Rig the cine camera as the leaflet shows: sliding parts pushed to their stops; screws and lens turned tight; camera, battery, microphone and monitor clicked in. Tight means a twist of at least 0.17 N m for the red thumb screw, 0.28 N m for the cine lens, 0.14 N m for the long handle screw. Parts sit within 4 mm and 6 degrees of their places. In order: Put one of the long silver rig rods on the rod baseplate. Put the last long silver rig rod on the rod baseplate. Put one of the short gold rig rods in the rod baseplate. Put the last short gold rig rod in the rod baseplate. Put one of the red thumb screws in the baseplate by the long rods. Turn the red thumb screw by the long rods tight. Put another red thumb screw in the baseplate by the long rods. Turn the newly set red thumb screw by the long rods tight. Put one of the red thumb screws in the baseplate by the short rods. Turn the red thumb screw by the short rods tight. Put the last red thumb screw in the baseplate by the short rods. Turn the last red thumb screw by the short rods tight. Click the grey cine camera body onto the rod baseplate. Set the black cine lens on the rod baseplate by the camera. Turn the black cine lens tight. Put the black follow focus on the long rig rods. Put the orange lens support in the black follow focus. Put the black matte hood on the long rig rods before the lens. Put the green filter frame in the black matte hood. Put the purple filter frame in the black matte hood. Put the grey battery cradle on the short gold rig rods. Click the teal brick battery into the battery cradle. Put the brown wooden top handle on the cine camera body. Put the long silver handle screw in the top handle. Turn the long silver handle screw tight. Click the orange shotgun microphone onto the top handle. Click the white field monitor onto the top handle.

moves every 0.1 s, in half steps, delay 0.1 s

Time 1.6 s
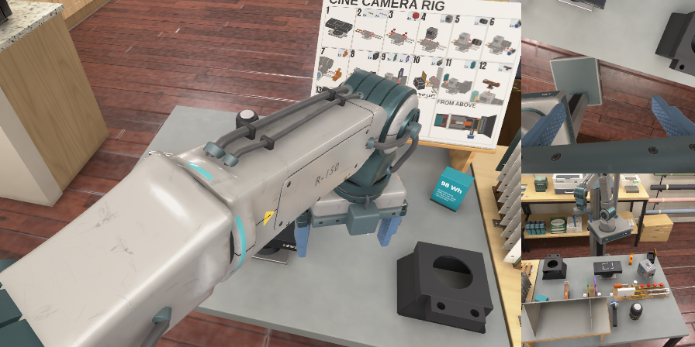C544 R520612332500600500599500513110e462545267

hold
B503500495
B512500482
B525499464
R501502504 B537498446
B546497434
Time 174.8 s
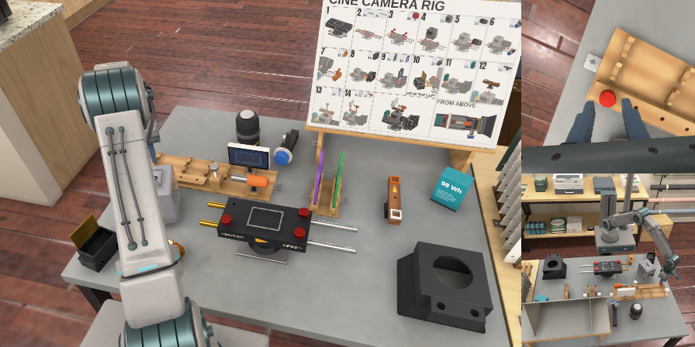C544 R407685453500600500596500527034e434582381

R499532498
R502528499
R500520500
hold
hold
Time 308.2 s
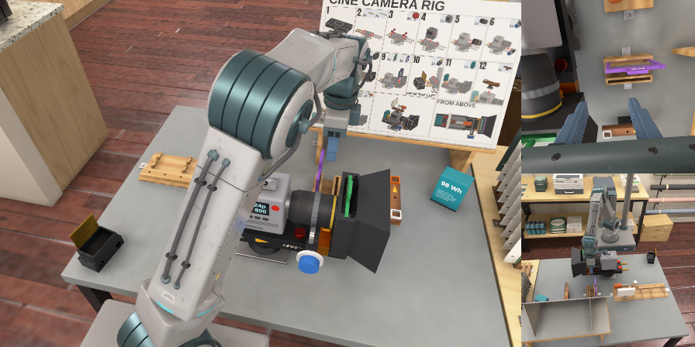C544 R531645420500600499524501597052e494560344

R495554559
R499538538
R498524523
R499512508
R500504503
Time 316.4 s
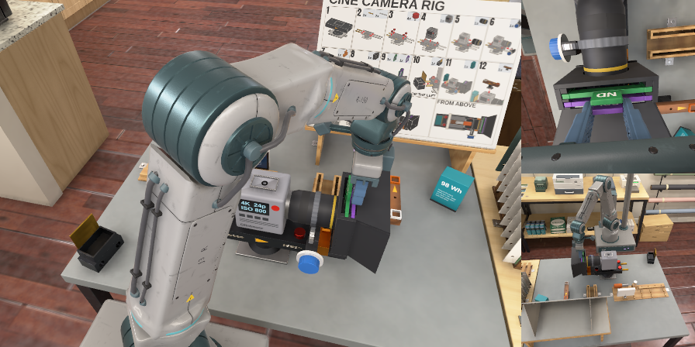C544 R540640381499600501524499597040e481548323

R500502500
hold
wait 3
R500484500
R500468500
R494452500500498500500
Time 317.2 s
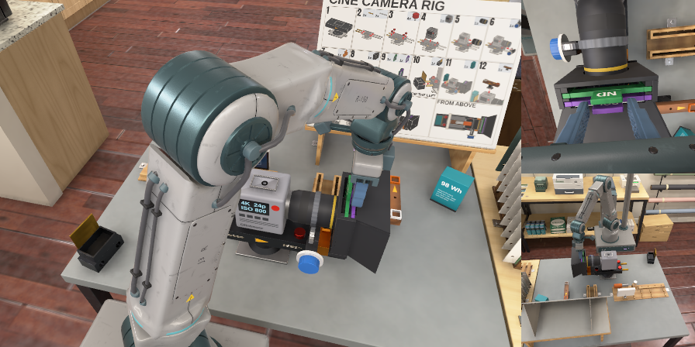C544 R540638381500600501524499597049e480548322

R484444500500494500500
R459446501500486500500
R433456502500480500495
R402476502500472500500
R382494504498468501500
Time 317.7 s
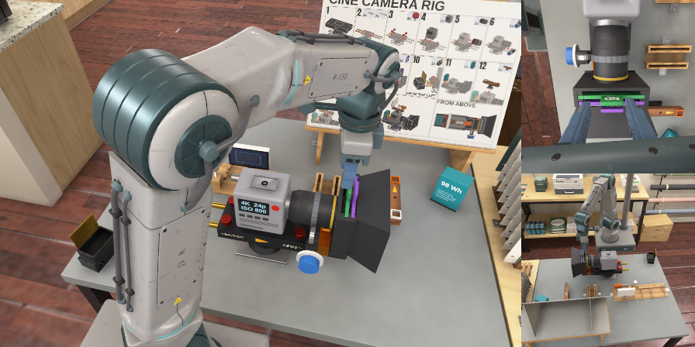C544 R527626381500600501511499599044e469545318

R371512503498464501500
R369522501500464500492
R372530502500464500500
R372534502500466500500
R374538503500466503500e446502477
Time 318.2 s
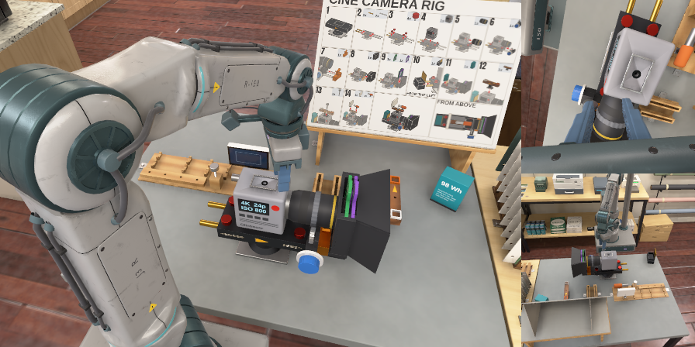C544 R494632382500600501480499598036e451544310

R375540502500464503495
R378542502500466500500
R376544503500466500500
R378546502501466502500
R376546503500466503492
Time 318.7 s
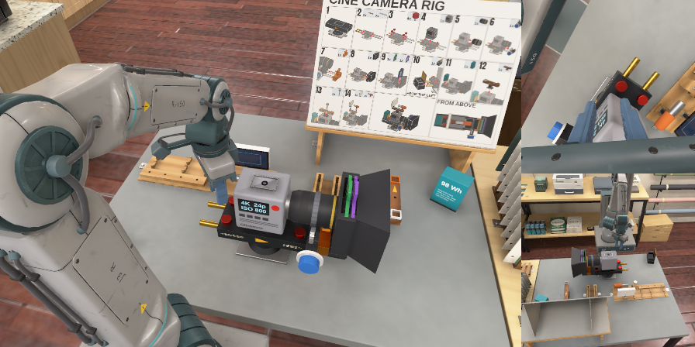C544 R463643382500600501452499587031e443544305

R378548502500466500500
R379550504500466500500
R379552504501466502500
R379554504500466503500
R379556504500466503500
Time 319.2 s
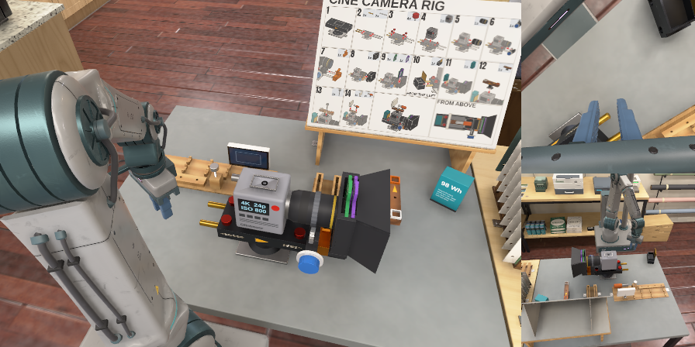C544 R432655382500600500428500569023e451544314

R380556505501468502500e568520629
R383558505501470502500e543532639
R389558506501472502500
R403556504501474502500
R420550502501480502500
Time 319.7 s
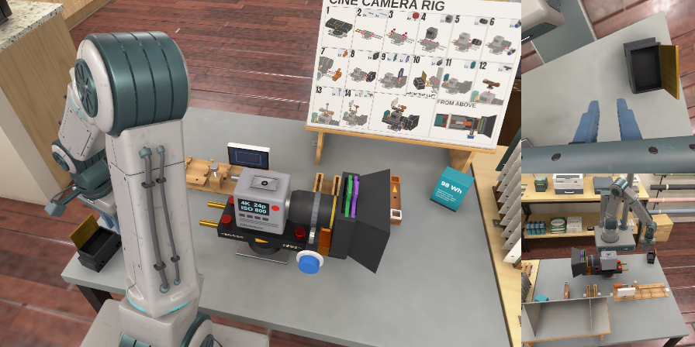C544 R404670383500600500413500548023e457552346

R448536500501486502500
R469524500500492500500
R486512502
hold
hold
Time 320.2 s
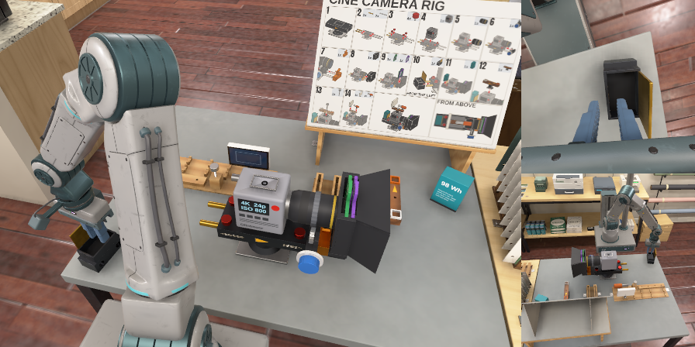C544 R396676383500600500409500542023e453556355

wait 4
R502500499
hold
hold
R499498498
hold
R499502498
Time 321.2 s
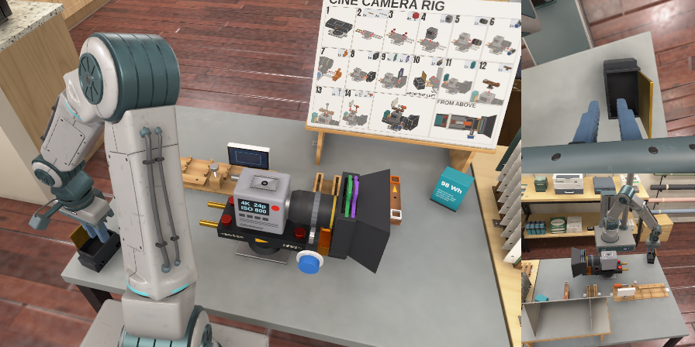C544 R396676383500600500410500543023e453556355

R502512499
R504524499
R503538500
R502546499
R500542500
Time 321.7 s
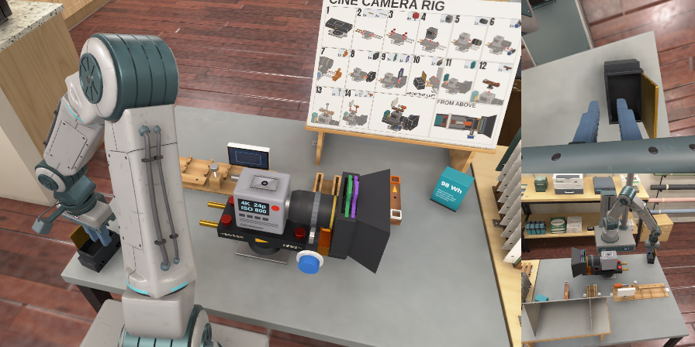C544 R396682383500600500409500543023e451559359

R500530500
R500516500
hold
hold
hold
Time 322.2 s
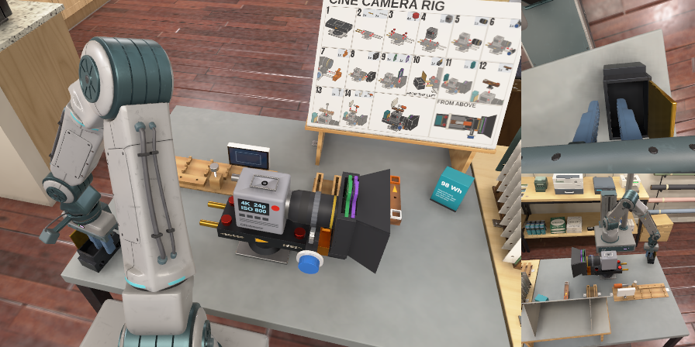C544 R396687383500600500409500542023e449561362

R501500502500500500478
hold
hold
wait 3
R504490502500504500500
R508482503500510500500
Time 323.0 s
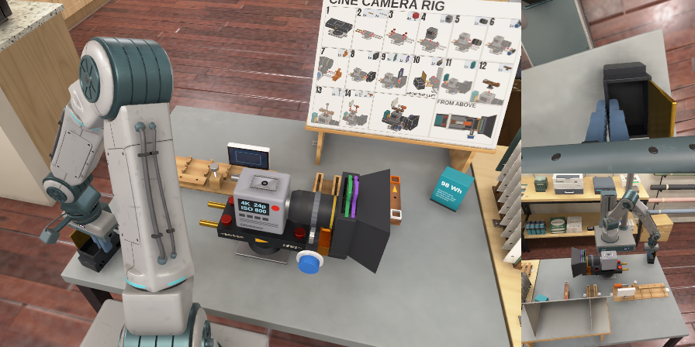C544 R396687383500600500409500543004e449560361

R518478508501526502500
R530480514501542502500
R538480520500560500500
R542484522498570501500
R541488520500576500500
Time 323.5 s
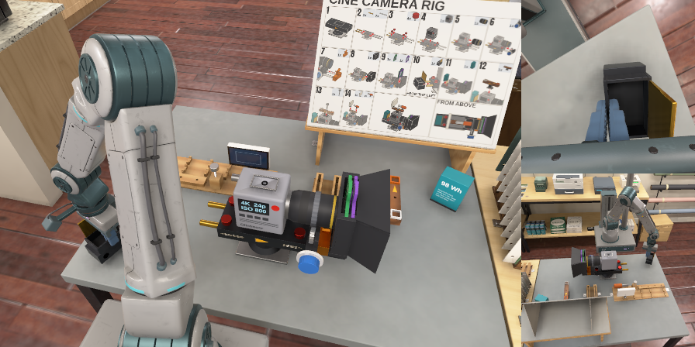C544 R403682386500600500429500570004e453556355

R540490519500576500500
R537488518500578500500
R537488518500578500500
R537488518500578500500
R536490517500578500500
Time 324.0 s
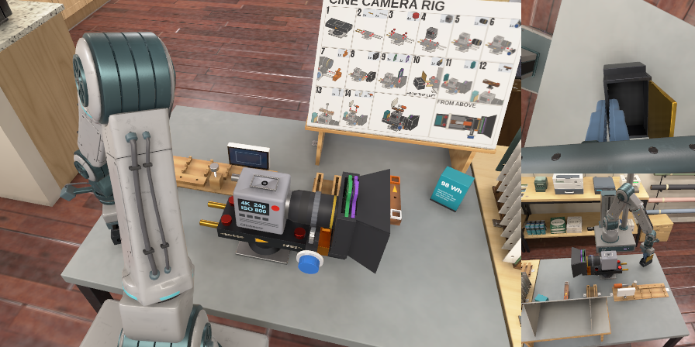C544 R413680391500600500489500599004e453553350

R534490518500578500500
R536490517500578500500
R536490517500578500500
R534488518502578499500
R534488518502578499500
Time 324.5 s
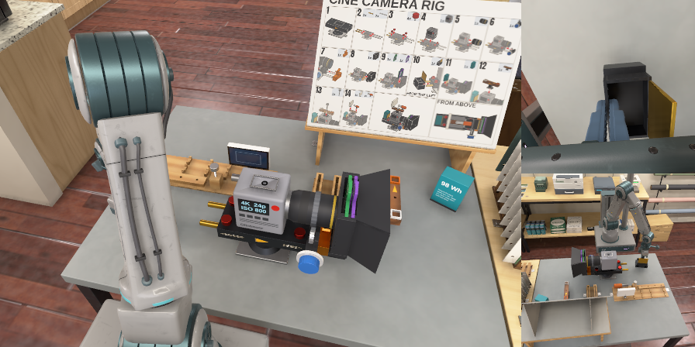C544 R421677396499600500555501584004e453552346

R537488518500580500500
R538490517500580500500
R540488519500578500500
R538488520500576500500
R541488520500574500500
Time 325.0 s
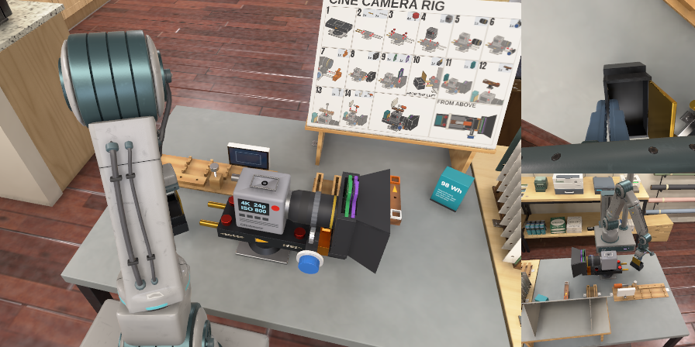C544 R431675400499600500596501529004e453551344

R541488520500568500500
R537488518500558500500
R527492513500542500500
R519494510500526497500
R511496506500512497500
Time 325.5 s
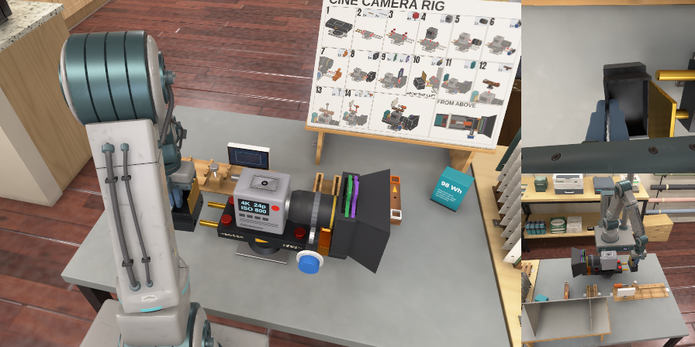C544 R439672405499600500598501480004e454551344

R504498502500504500500
hold
R502498499500500500500
R500498500
hold
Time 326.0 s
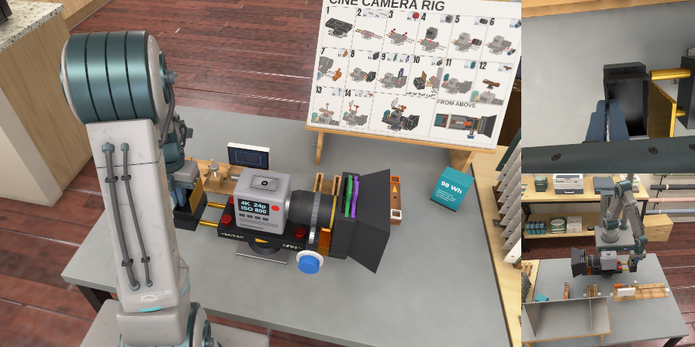C544 R441672405500600500597500476004e454551344

hold
R504498499
R509498498
R513498497
R513498497
R510498497
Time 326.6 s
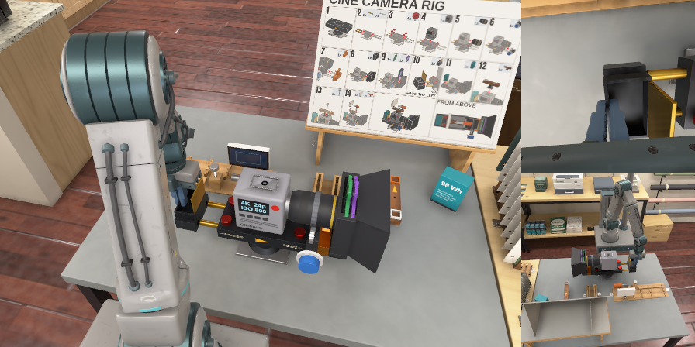C544 R442672405500600500597500476004e454551343

R509498498
R509500498
R509500498
hold
hold
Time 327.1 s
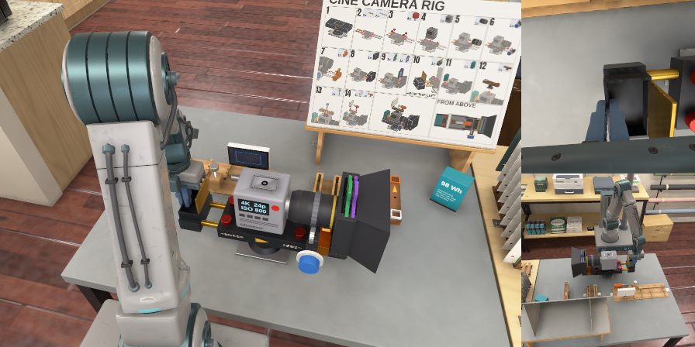C544 R444672404500600500597500476004e455550343

hold
R507500496
R515500495
R523500493
R529500494
R532500491
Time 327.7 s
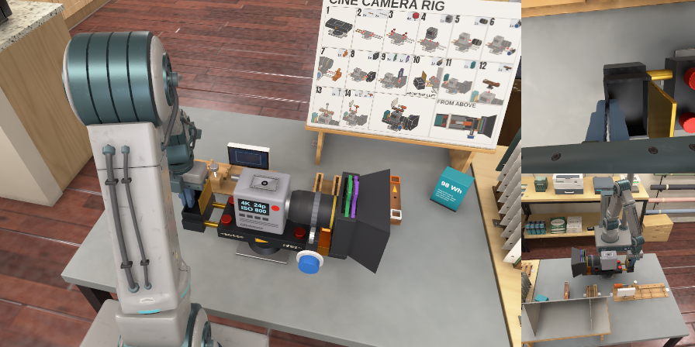C544 R447672404500600500597500476004e456550342

R532500491
R528500492
R523500493
R517500496
R513500497
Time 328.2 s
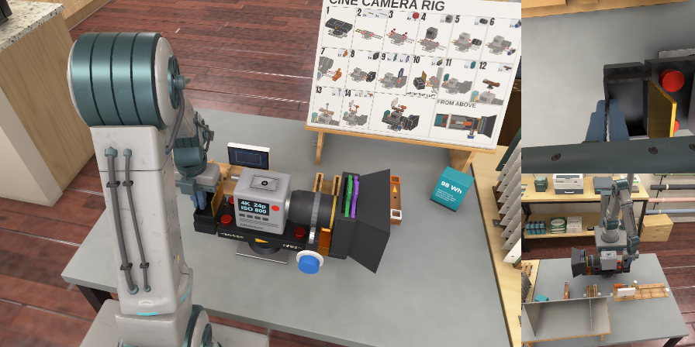C544 R454672402500600500597500476004e458549341

hold
hold
R502500499500500500517
hold
hold
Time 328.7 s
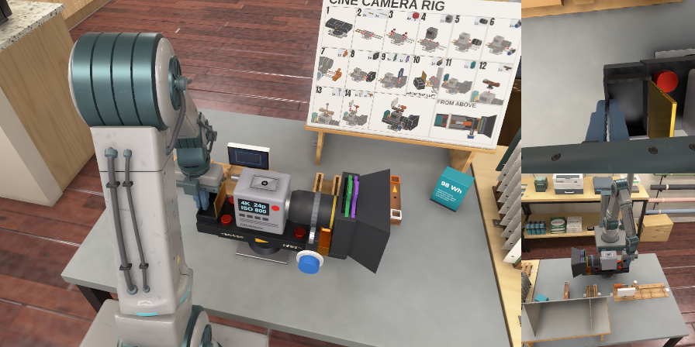C544 R455672402499600500597501476021e458549340

hold
hold
hold
R498500501
hold
hold
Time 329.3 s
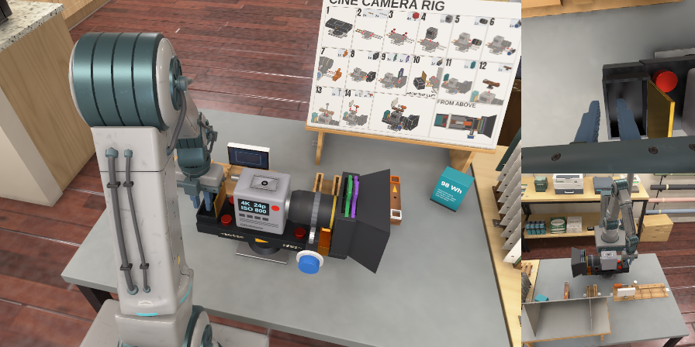C544 R455672402499600500597501476021e458549341

hold
R499484498
R500468500
R502446499
R504434499
R510416502503502500500
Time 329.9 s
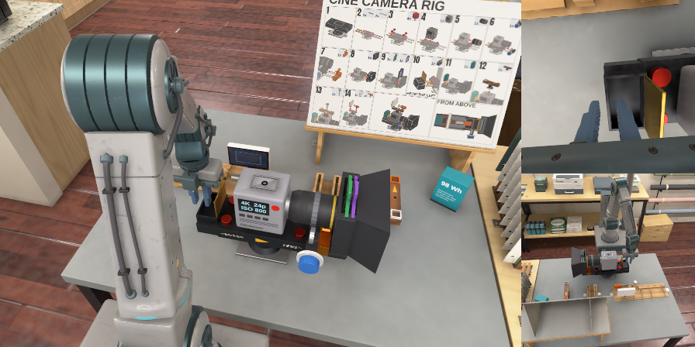C544 R455665402499600500597501476021e457547333

R520406504504504499500
R541398507507508499500
R559398507507508499507
R584406509509508498500
R601420511509510495510
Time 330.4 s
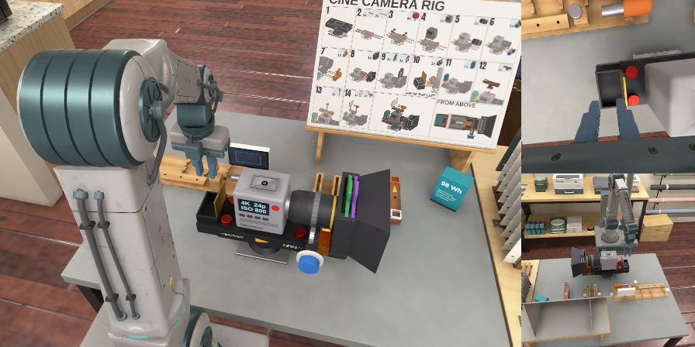C544 R464640403500600505596502472028e457544319

R617440513509510495500
R626456515510510497514
R632470516510510497500
R635482516512512495507
R636494515510512494500
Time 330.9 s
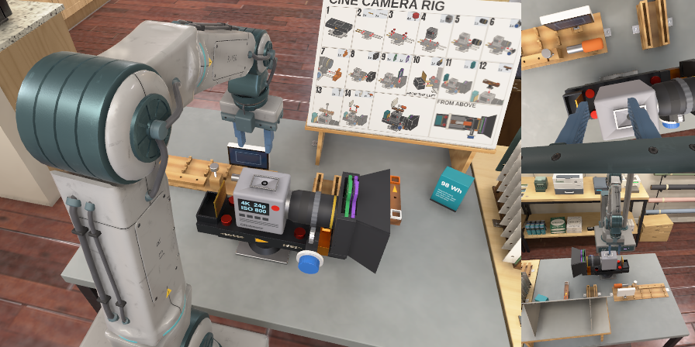C544 R495627407504599514593501464057e461545320

R636502515510510494507
R636508515510510494500
R636512515510510494507
R636518515512512492500
R636524515512512492508
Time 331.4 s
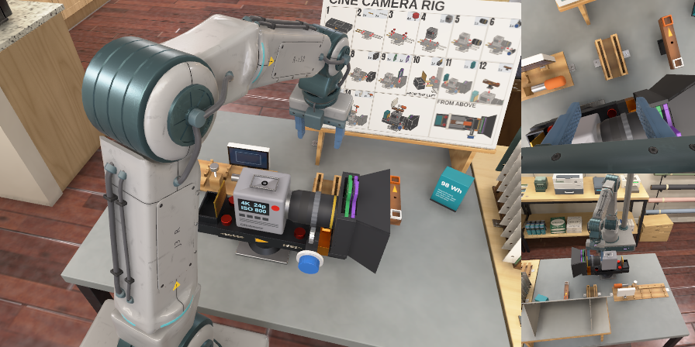C544 R529629410510597522589501455070e471548332

R635530513510510494500
R634532514510510494514
R632536516510510494500
R632540516512510492500
R629546516512510492500
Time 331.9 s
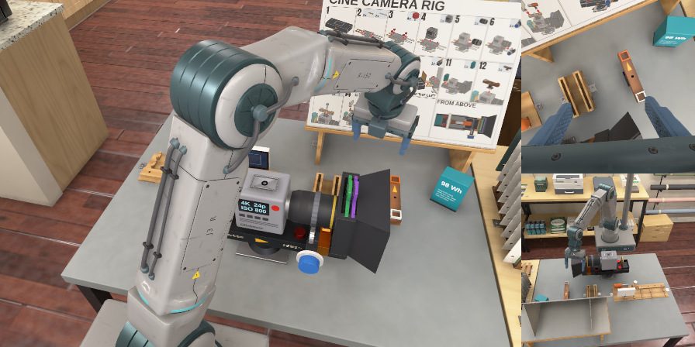C544 R563636414517594529585501447092e489557344

R628550514511512491500
R626554515509512492500
R624560515509510492500
R618566515510510494500
R607570514509510492500
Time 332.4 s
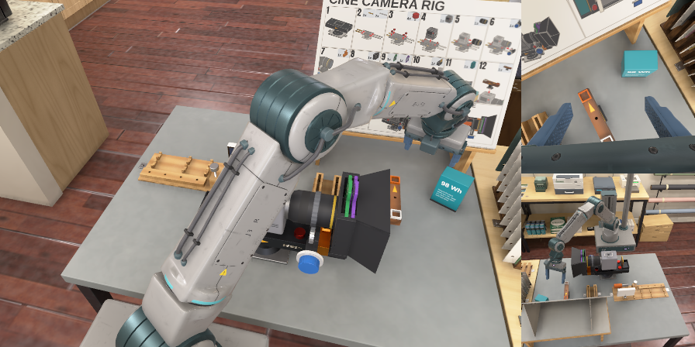C544 R595650417526590534580500440092e510575352

R587572512509508492500
R566568509508506493500
R541554507506504495500
R521536506
R505518506502502499500
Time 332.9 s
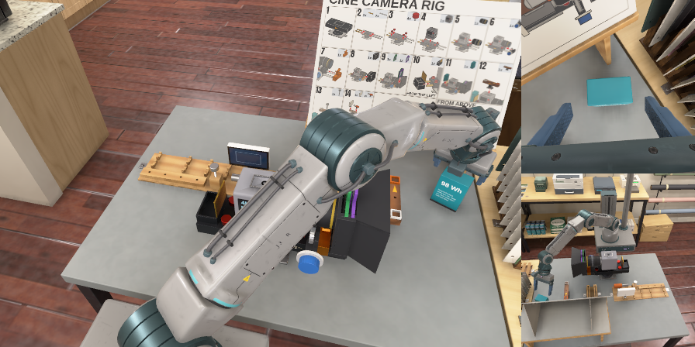C544 R613666419532587538577500436092e521589355

R501508502
hold
hold
hold
R502508506
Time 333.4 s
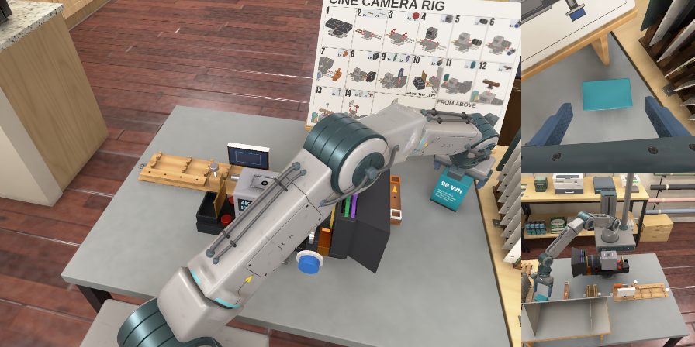C544 R614668419532587538576500435092e522589355

R506520513502500499500
R513536518
R517544520
R516540515
R512528514
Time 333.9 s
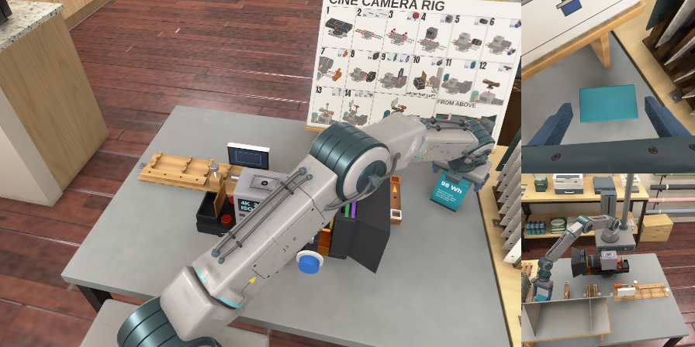C544 R616676423533587538576500435092e525597358

R507512508
hold
hold
R499500498500500500460
R500500500500500500460
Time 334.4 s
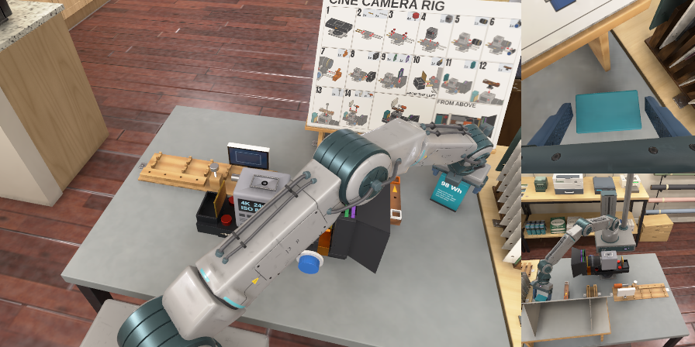C544 R617678424533586538576500435084e526599359

R500500500500500500460
R500500500500500500490
R500500500500500500490
R500500500500500500490
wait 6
R500500503
hold
hold
hold
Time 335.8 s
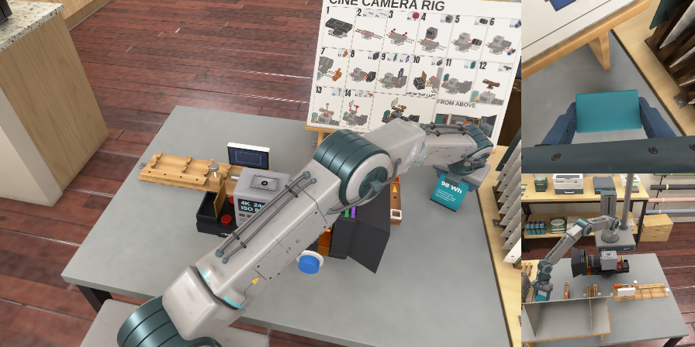C544 R617678424533587538576500435071e526600359

R497484503
R493464501500496500500
R482432500500490500500
R468408493502482499500
R448394492502474499500
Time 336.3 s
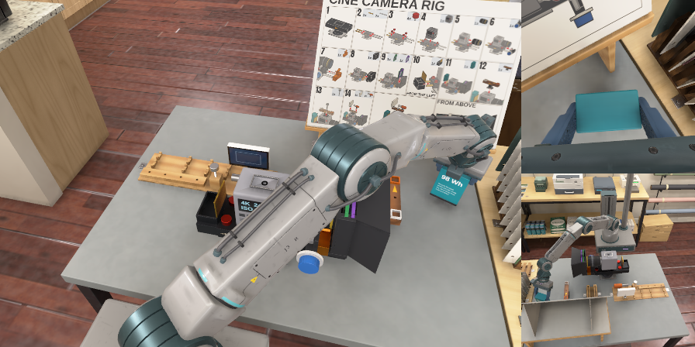C544 R614667424530587540580500440071e523593356

R430390489500468500500
R411392489500464500500
R400396488500462500500
R392404488500460500500
R388408486500460500500
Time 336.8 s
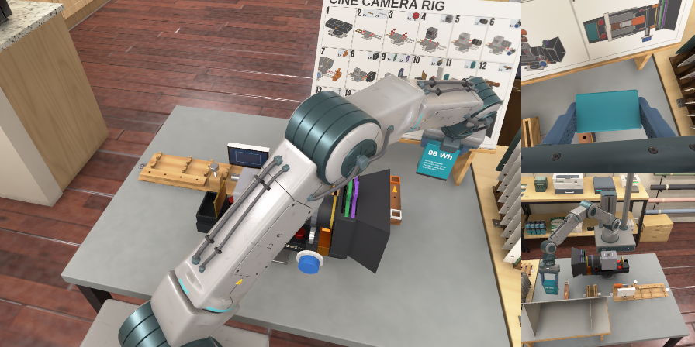C544 R592642422517586547594500467071e511571345

R382416485500460500500
R378420484500458500500
R375424483500458500500
R374428482501458502500
R369432483501458502500
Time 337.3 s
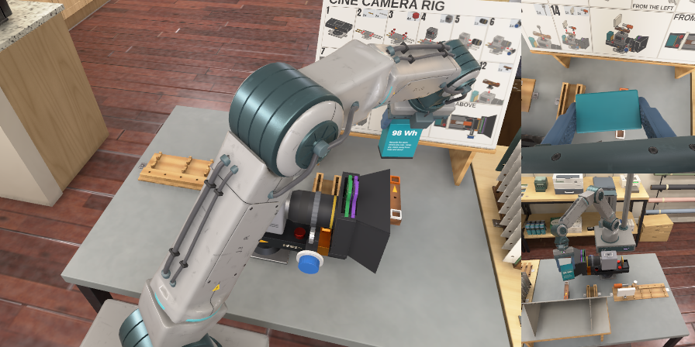C544 R562622418499586551600500502071e495556333

R369438483500456500500
R368442481500456500500
R365448481500456500500
R361454479500456500500
R361460479498456501500
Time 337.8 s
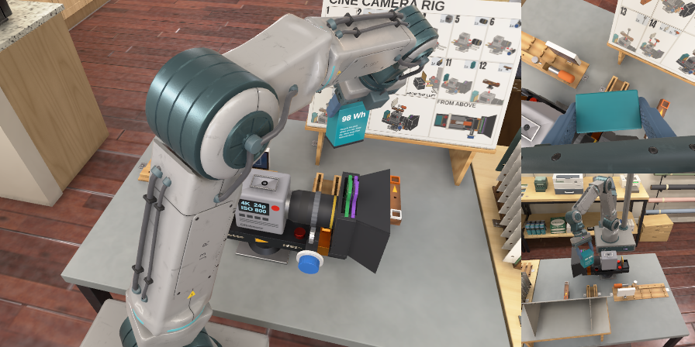C544 R529609413481586547592499538071e478548323

R358468479500456503500
R360476478498454501500
R359488476500454500500
R359498476500456500500
R363518478501456502500
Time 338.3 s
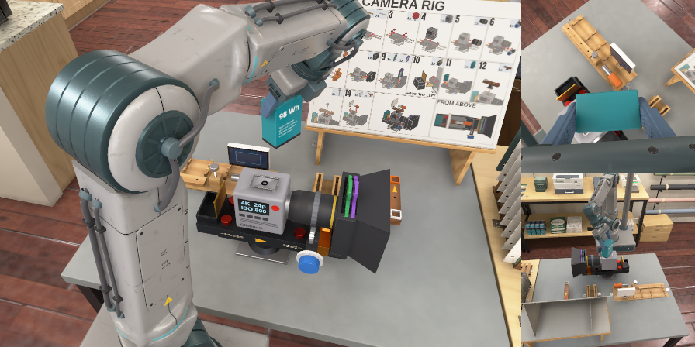C544 R494605407465586536571499570071e461544316

R368534479500456503500
R380558479498458501500
R392578482500460500500
R413598485500464500500
R436606487498468501500
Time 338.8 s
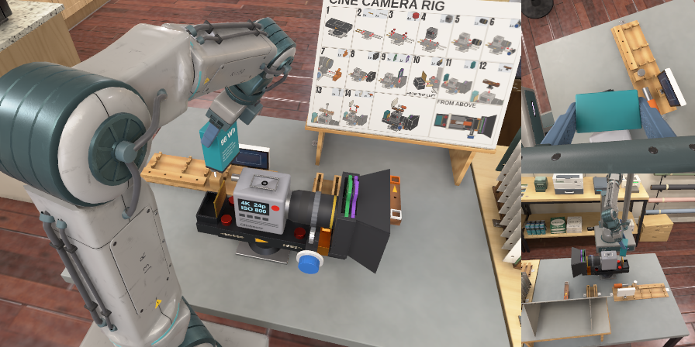C544 R465621403455586522542499591071e456544313

R460608490498472501500
R475600492500478500500
R486578496500484500500
R492554497500488500500
R499528498
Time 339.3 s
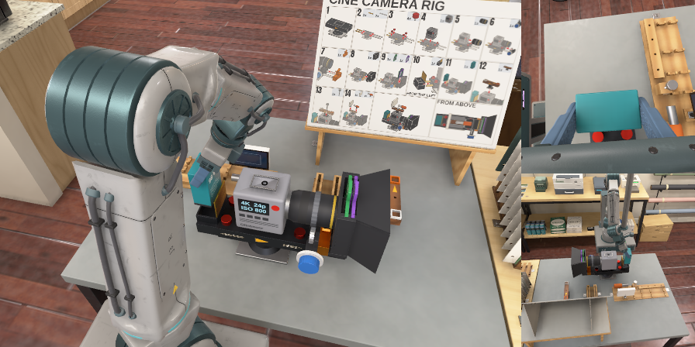C544 R458644401451586513525499597071e464545323

R500512497
hold
hold
hold
R504502499
R507506499
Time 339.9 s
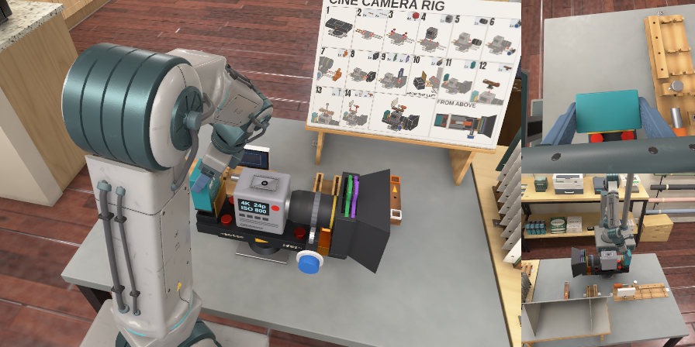C544 R458646401451586513524499597071e465545324

R509512498
R509512498
R506512498
R502508499
R500508500
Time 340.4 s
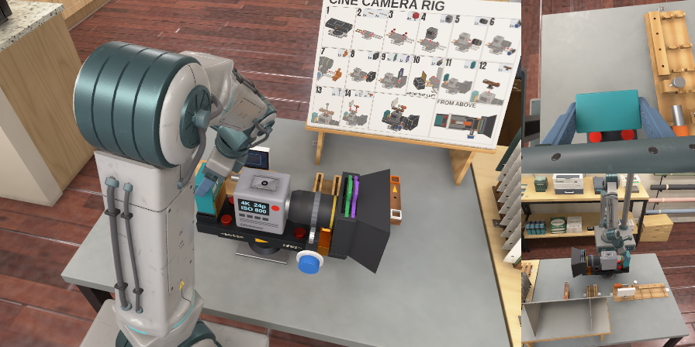C544 R460649401451586513524499597071e467546325

R500506500
hold
hold
R502498499
hold
hold
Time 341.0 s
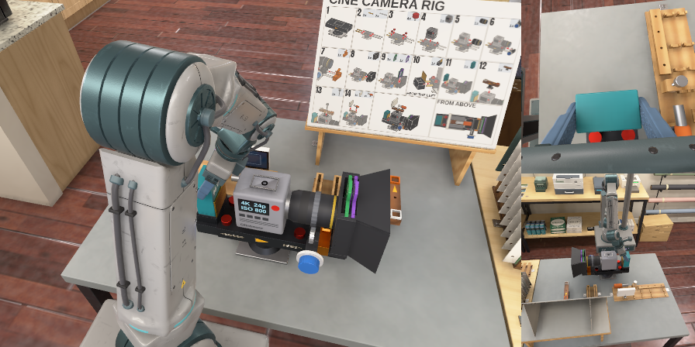C544 R460651401451586513524499597071e468546326

hold
R500504500
R500512500
R500516500
R502516499
R502514499
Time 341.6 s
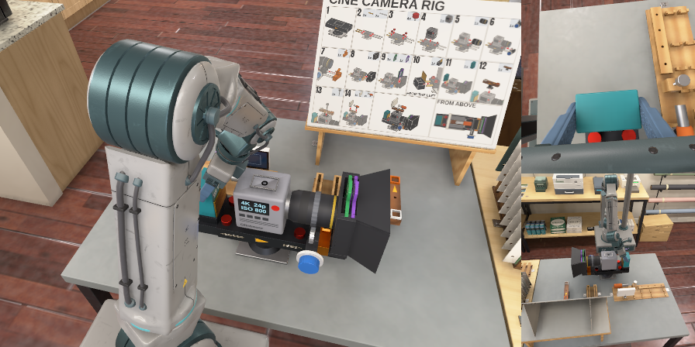C544 R459653401451586513524500597071e469547328

R502512499
R500514500
R500518500499500498500
hold
hold
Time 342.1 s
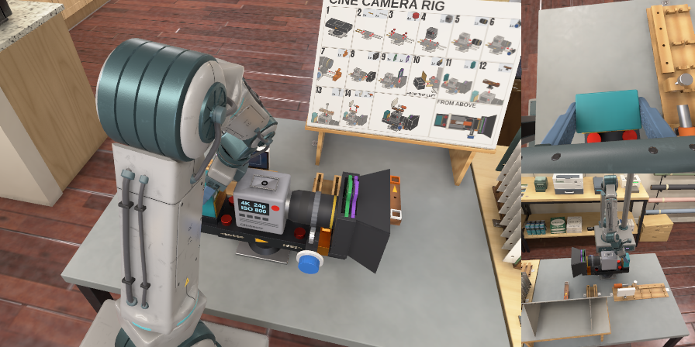C544 R460655401451586513524500597071e470547329

R500510500
R500504500
R500498500
R500492500
R500490500
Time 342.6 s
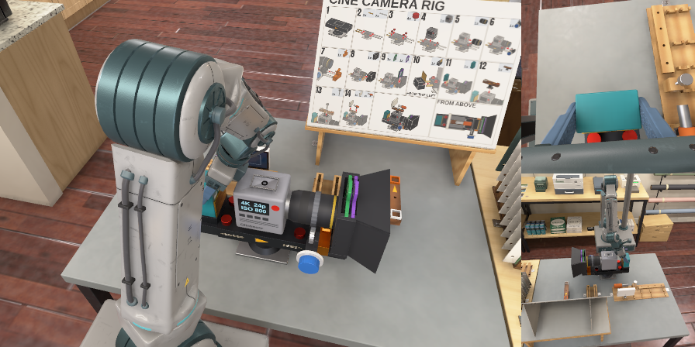C544 R459654401451586512524500597071e470547328

hold
hold
R503494500
R502496499
hold
hold
R500500500500500500517
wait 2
